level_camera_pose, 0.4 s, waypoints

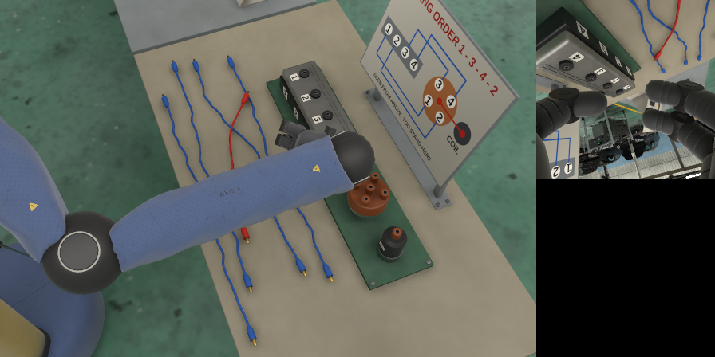R 82 1016 720, -15 69 70, -94 -33 13, 33, tips 0 -29 159, 15 27 160, -15 27 160. Base. Camera 1251, -1 85 52, 100 1 0
R521754430485569570406467513033t500500500i500500500m500500500 B500500500

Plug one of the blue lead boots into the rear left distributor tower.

R517759419488578562427451548033
